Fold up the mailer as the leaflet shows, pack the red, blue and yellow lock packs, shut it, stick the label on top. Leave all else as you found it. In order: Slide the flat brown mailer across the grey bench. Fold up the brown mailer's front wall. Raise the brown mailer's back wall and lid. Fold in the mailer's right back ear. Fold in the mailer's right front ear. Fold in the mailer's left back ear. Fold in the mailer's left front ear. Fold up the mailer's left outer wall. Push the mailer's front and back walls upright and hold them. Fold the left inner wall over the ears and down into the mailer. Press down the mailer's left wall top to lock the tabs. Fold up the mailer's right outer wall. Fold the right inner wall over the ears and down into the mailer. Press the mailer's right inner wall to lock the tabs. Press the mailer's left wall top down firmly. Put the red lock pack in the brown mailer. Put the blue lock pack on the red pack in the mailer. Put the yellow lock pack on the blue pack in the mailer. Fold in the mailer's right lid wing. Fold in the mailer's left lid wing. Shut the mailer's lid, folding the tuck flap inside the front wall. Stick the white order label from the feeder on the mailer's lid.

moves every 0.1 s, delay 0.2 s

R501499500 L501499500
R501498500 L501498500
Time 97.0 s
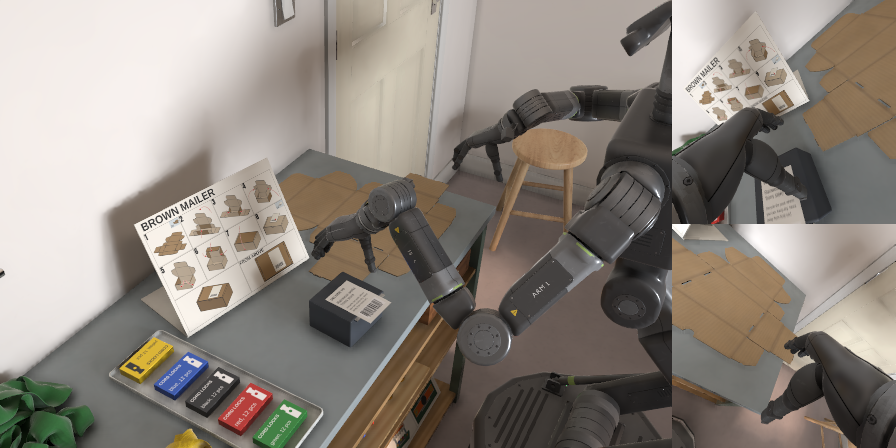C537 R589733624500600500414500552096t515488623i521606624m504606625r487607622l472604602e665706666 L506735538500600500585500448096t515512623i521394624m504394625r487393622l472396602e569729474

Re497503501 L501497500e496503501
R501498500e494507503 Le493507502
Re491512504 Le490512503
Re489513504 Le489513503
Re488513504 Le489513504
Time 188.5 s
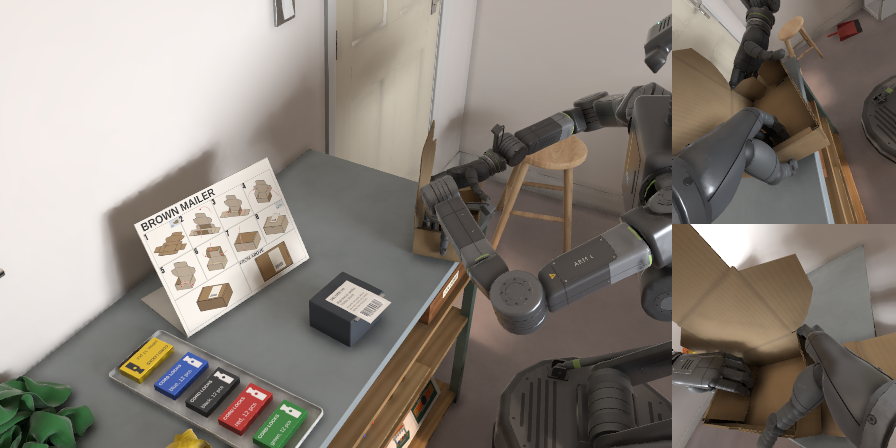C537 R574748614467534412409515539096t516463606i521631607m504630608r488630604l469625583e679722686 L564756577499600495477495403031t516475624i521430625m504427625r487428621l473430609e585719486

L497500496t501492498m500504499l500504500
Ri500499501 L499499496500502500500t501493499i499508499m500504500
L499499497500502500500t500493498i499509498m500503500
Rt485506503 L499500497500503500500t500492498i499511498m500504500r500501500l500502500
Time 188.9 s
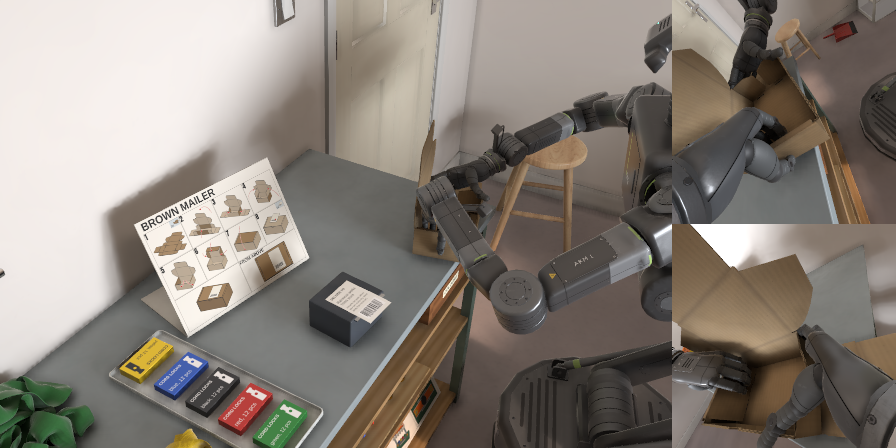C537 R574748614467534412409515539096t516463606i521630607m504630608r488630604l469625583e679722686 L563756575499600495474495403022t516469623i522432625m504431624r487428621l472433609e585718486

Lt500490497i499512497m500505499l500502500
L500500498500502500500t500490497i500513497m500505499
L500500498500502500500t500488496i500514496m500505498r500501500l500501500
L500500498500503500500t501487496m500505498l500501500
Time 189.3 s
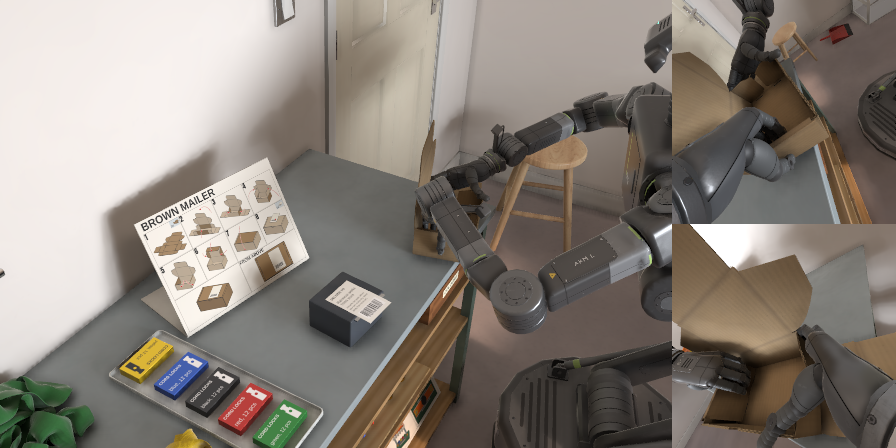C537 R574748614467534412409515539096t516464606i521630607m504630608r488630604l469625583e679722686 L563756575499600495471495404020t516468623i521433625m504432625r487429621l472436609e584718486

Lt501485495i499514496m500505498r500501500
L501500498500502500500t500485495i499515496r500502500
L501500498500502500500t500484495i499515496m501505499l500501500
Lt500483494i499515496m501505499
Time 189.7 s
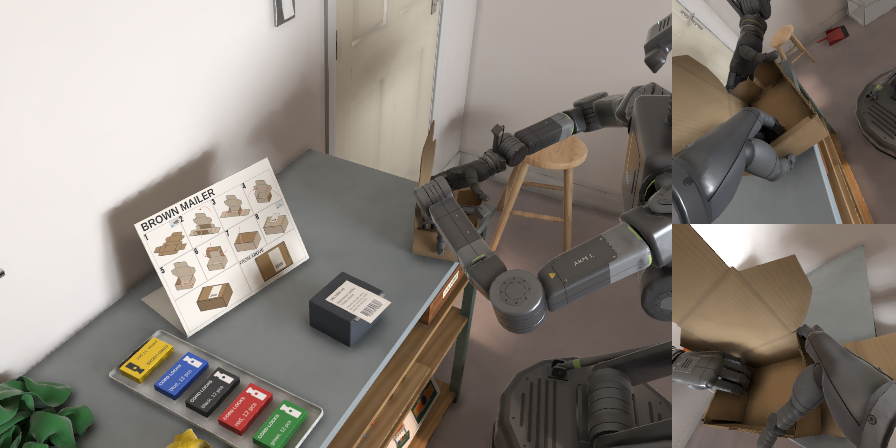C537 R574748614467534412409515539096t516464606i521630607m504630608r488630604l469625583e679722686 L563756575498600495469495405018t516467623i521434625m504434624r487430621l472437609e584718486

Lt501481493i500516495m500505499r500502500l500501500
Lt501480493i500516495m500505499l500502500
Lt501479492i500516495m500505499r500502500
Lt501478491i499516495r500502500
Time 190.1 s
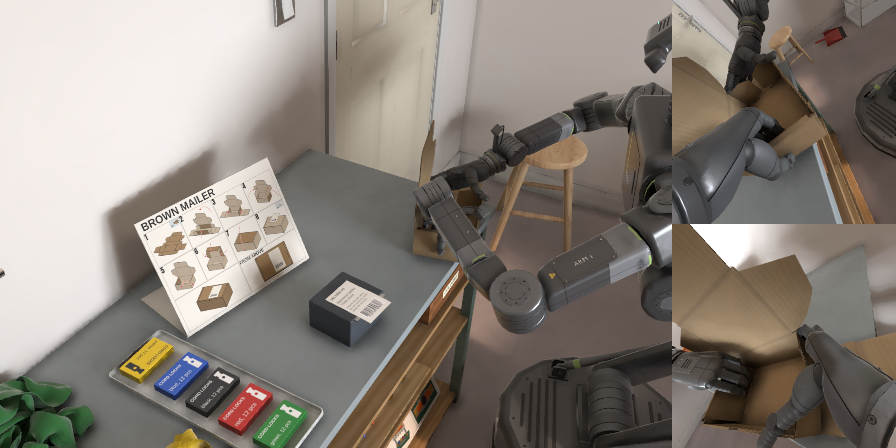C537 R574748614468534412409515539096t516464606i521630607m504630608r488630604l469625583e679722686 L563756574498600495467495406012t516465622i521438625m504438624r487433621l472438609e584718486

Lt502478491m500505499r500502500l500502500
Lt503478490i499513495m500504499r500502500l500502500
Rt485505502 Lt503476490i499514495m500504499r500503500l500503500
R498505499500500500500i501498501 Lt503474488i499516494m500504498
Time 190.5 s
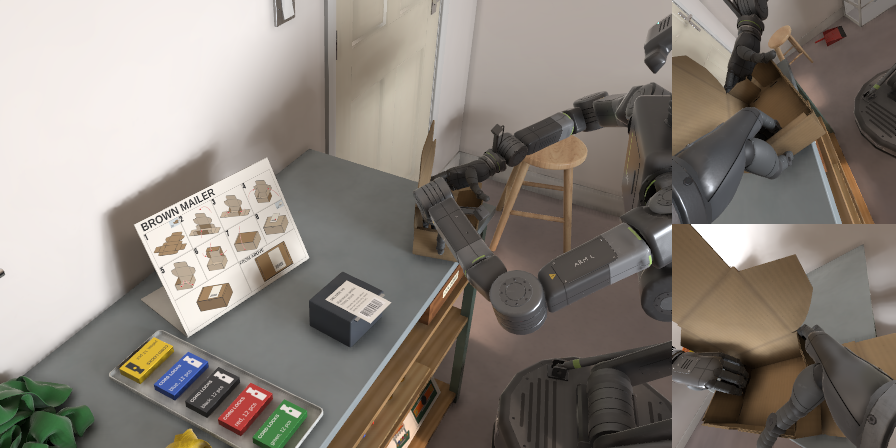C537 R574748614467534412409515539096t516464606i521630607m504630608r488630604l469625583e679722686 L563756574498600495467495406004t515462622i521443624m504442623r487435621l472441609e584718486

R496499501497500494500 Lt503473487m500505498r500503499l500502500
R496493509497499490500 Lt504472486i500518493m500506498r500503499l500502500
R500490524501498491500 Lt504471486
R507488539505496493500t497503501 Lt504470485i498520491m501508497
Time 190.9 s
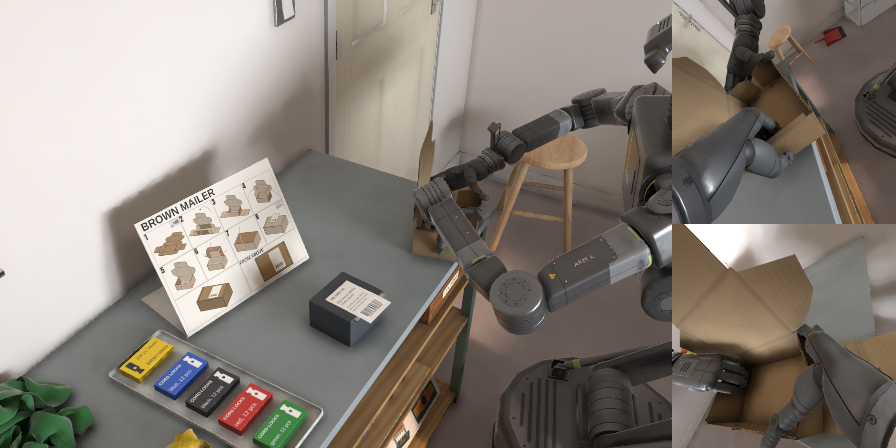C537 R573747615471534410411525538096t506466607i522629607m504630608r488631604l469625583e676718688 L563756574498600495467495406004t515461622i521442625m504442624r487439620l472443609e584718486

R514486546509493493500t507499499i499501499 Lt502469484i496521491r500501500l501501500
R520483540511491492500t512496498 Lt503468483i498523490m501509496r501502500
R525481526514489493500t511496498
R527481514515488493500i500501500
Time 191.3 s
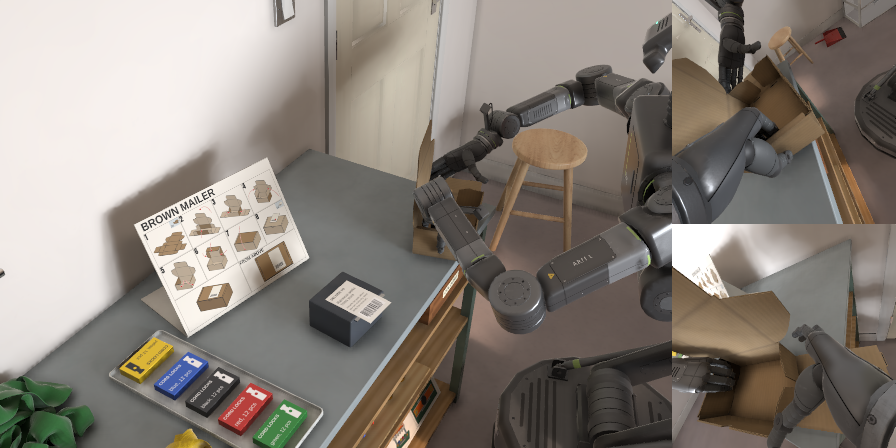C537 R577743631482545413411531534096t509466607i521629607m504630608r488631604l469625583e680702693 L563756575498600495467495406003t514460622i516442625m504442624r488441620l472444609e584718486

R527482509516487493500
R524482501516488493500t501499500
R521483487517488494500
R517484471518488495500 Li501524489m500510495r500501500l499501500
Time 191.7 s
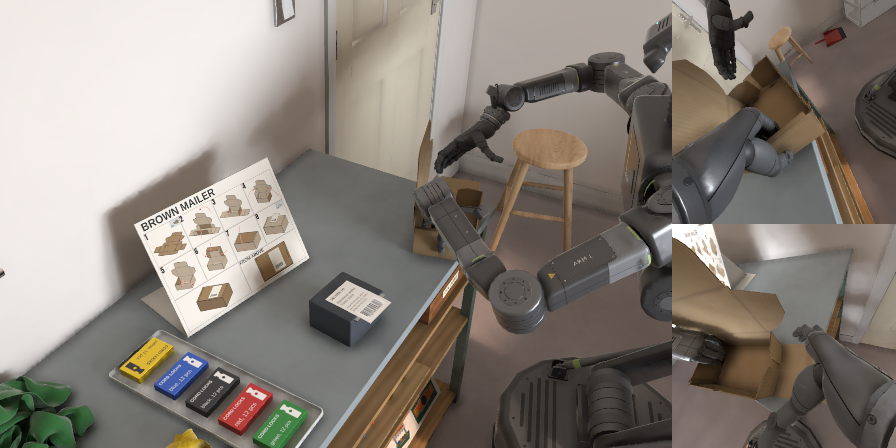C537 R588737636501563422409533526096t515464606i521630607m504630608r488631604l469625583e685695695 L563756575499600496467495406003t515460622i519442626m504442624r488442620l473445609e584718486

R513485459518488495500
R510486451518489495500 L498499501500503500500
R506488445518492495500e435506487 L494499506500510500500
R500490441518496495500e421503478 L491499511500517500500
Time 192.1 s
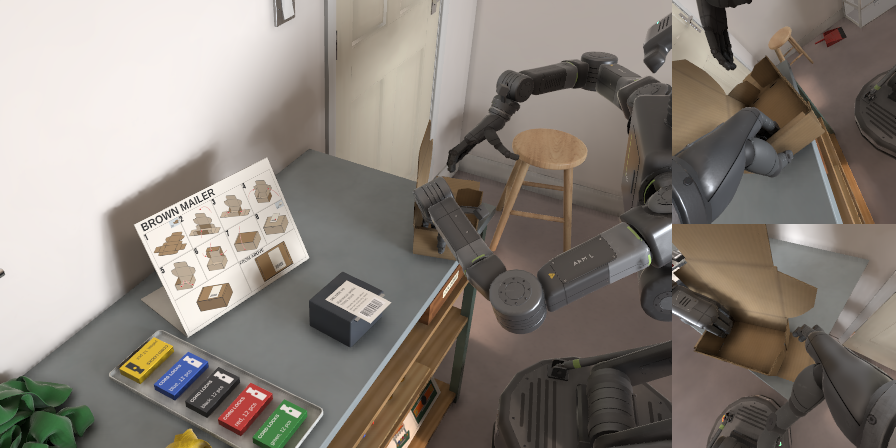C537 R595732623516579441408534520096t515463606i521630607m504630608r488631604l469625583e673697693 L563756575499600496466495406003t515460623i519442626m504442624r488442620l472445609e584718486

R493493439517502495500e411500466 L490499514500520500500r500502500l501502500
R486497440516508496500e410498453 L490498513499520501500
R483499439515511496500e413494442 L490498513500520501500
R481499439515513496500e420488432 L490498513500520501500
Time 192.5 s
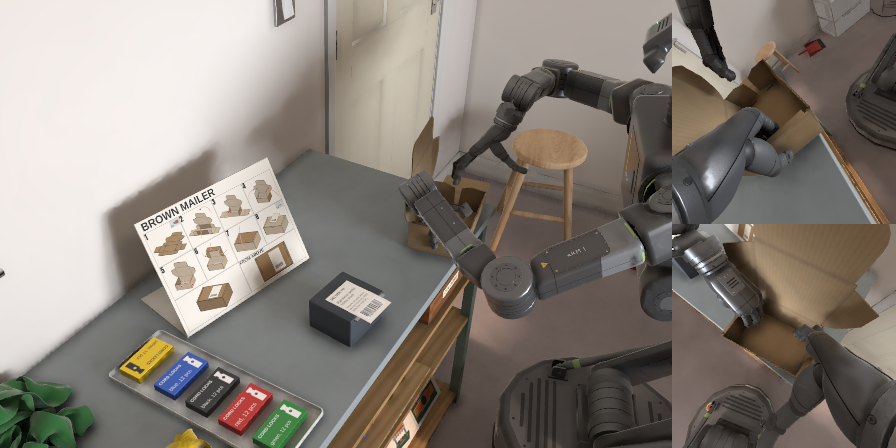C537 R592730602522589460411535529096t515463606i521630607m504630608r488631604l469625583e641698682 L559756580498600496445495416003t516460623i519442626m504443624r488444620l473447609e581716497

R481500438515513496500e431474428 L490499513500520500500t502469484r500502500l500499500
R481499439514513497500e444457424 L492497511500516501500
R482500440514512497500e456448421 L497498506500509501500
R485500450512511497500e470455430 L500499502
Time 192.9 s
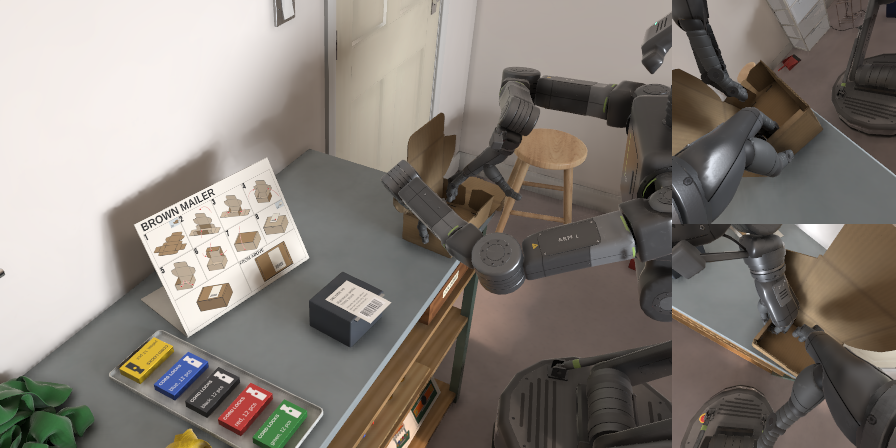C537 R584731576521595476421531553096t515463606i521630607m504630608r488631604l469625583e613688655 L554755585496600497425495434003t515460623i519442626m504443624r488445620l473446609e579712510

R492499471e486476458 Lr500502499l500501500
R498499491502502500500e496493485
hold
hold
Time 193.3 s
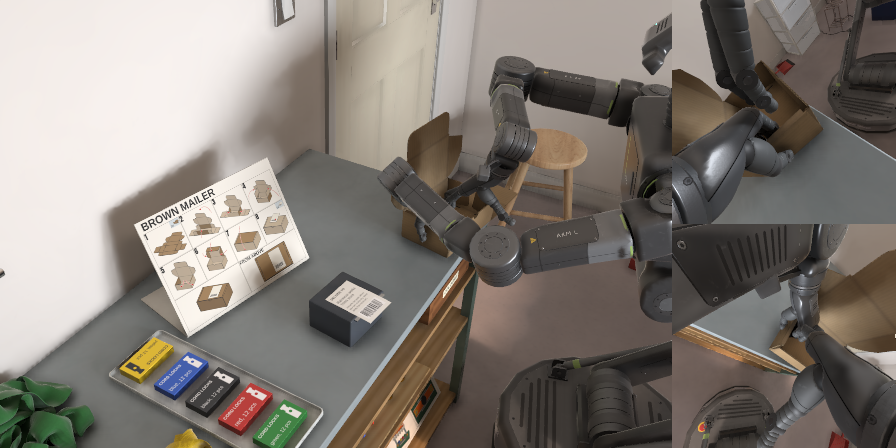C537 R580731566521596483426527562096t515463606i521630607m504630608r488631604l469625583e605676636 L554755585496600497424495435003t515461623i519442626m504443624r488445620l473447609e579711512

hold
hold
L502498499
R501499501 L502498498
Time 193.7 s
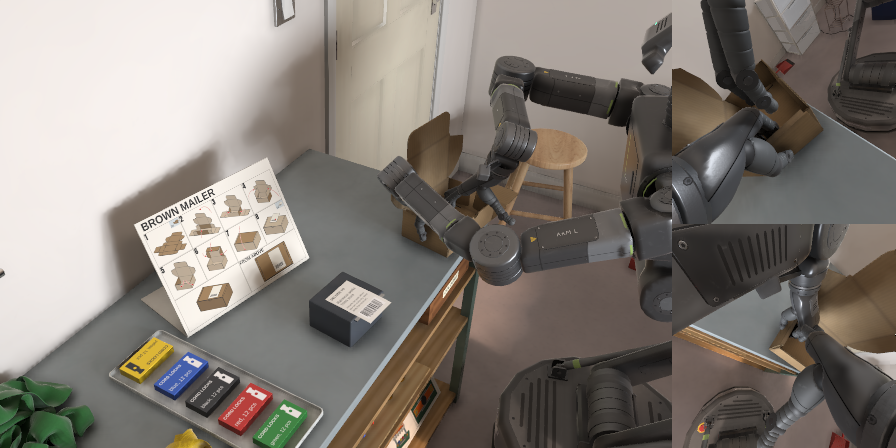C537 R580731566521596483426527561096t515463606i521630607m504630608r488631604l469625583e605676636 L554755585496600497424495435003t515461623i519442626m504443624r488445620l473447609e579711512

Lt501469484
hold
L501499501500501500500
hold
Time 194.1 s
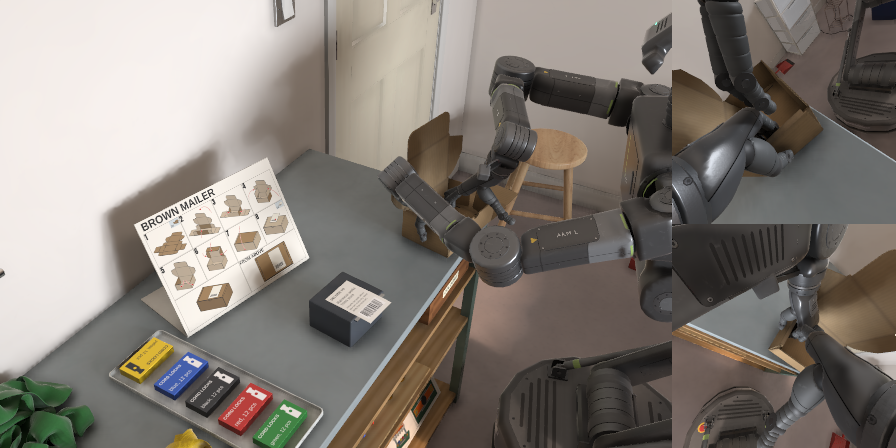C537 R580731566521596483426527561096t515463606i521630607m504630608r488631604l469625583e605676636 L554755585496600497424495435003t515461623i519442626m504443624r488445620l473447609e579711511

hold
L501498499
R501499499 B500501498
R501499499500499500500 L501499498500499500500 B500501496
R500499498 L500499497 B500502495
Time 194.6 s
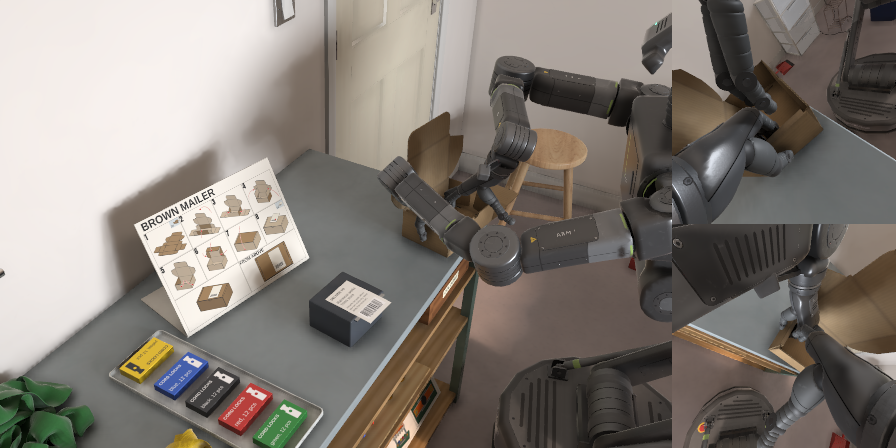C537 R580731566521596483426527561096t515463606i521630607m504630608r488631604l469625583e606676636 L554755585496600497424495436003t515461623i519442626m504443624r488445620l473447609e579711511

R500499498500499500500 L500499496500498500500 B500502494
R501499497500498500500 L500499496t500469484i501525488m501510495r500501500 B499503493
R501499496 L500499495500498501500 B499504491
R501499496500497500500 L499499494500498501500 B499504489
